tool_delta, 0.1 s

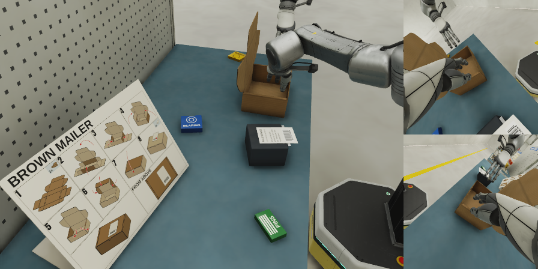R 349 559 1257, 1 100 3, -25 3 -97, 42, tips 26 88 116, 35 142 117, 6 152 123, -23 143 118. L 250 556 867, 0 100 -2, -22 -2 -98, 44, tips 26 -87 117, 35 -142 117, 6 -152 123, -23 -144 118. Base. Camera 1540, 0 63 77, 100 0 0

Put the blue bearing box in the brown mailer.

R500500500500500500499t500501499i500500500m500500500r500500500 L500500500500500500532t488563520i493521514m500523510r506511507 B500500500
